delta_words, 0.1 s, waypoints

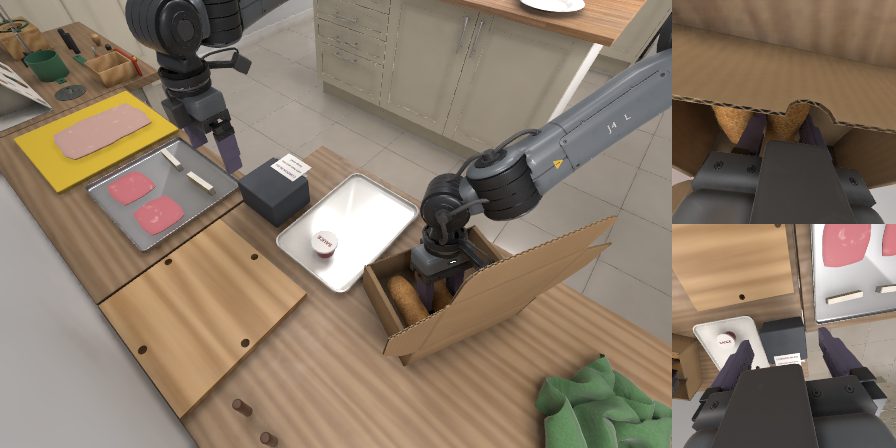R -220 377 457, 0 100 0, -75 0 66, 94. L 188 563 262, 12 95 -29, 93 0 37, 48. Base. Camera 1446, -1 79 61, 100 1 0

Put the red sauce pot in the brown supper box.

R right 0 L left 10 up 50 ccw 1
